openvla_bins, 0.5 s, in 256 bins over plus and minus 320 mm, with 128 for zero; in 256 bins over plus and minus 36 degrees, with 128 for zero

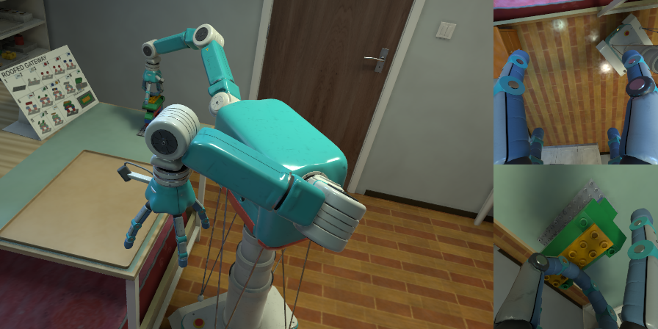R -422 -309 1765, -13 82 56, -98 -19 5, 0, tips 0 -4 111, 81 0 120, 0 5 110, -77 0 121. L -143 126 723, -14 83 55, -47 -54 70, 126, tips 0 73 123, 73 0 123, 0 -73 123, -73 0 123. Base. Camera 1702, 14 -82 -55

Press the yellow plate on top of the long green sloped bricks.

129 129 125 128 128 128 0 128 126 129 128 128 128 128 130 129 127 128 127 128 128 128 128 128 128 255 128 128 128 128 128 128 128 128 128 128 128 128 128 128 128
